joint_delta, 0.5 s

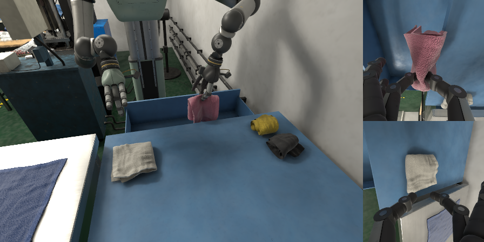R joints 19 11 -16 106 -51 -79 64, 623 -112 999, 61 8 -79, 78 9 61, 24, tips 0 -22 145, 23 102 129, 0 20 146, -23 103 129. L joints 58 53 -70 99 -75 -8 -50, 504 228 943, 3 -28 -96, 100 1 3, 0, tips 0 10 143, 23 -78 145, 0 -8 146, -23 -78 145. Torso joints 862. Base. Camera 1197 2 1378, -77 14 -62, 20 98 -2

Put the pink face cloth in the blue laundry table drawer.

R500499501501499499500499t500500500i500501499m500500500r500500500 L601457437408428627509499t500479489i500500500m500533478r500500499 B500500500
